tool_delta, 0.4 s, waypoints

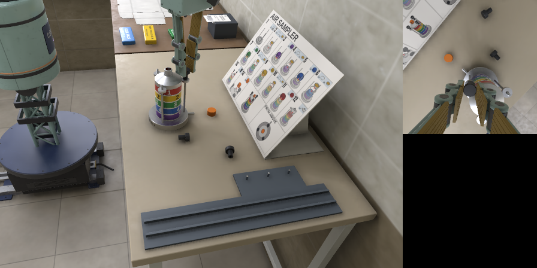R -15 444 790, 0 100 0, -68 -1 -73, 25. Base. Camera 632, 4 66 75, 100 -7 0

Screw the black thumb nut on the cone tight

R500500500500500534496 B500500500
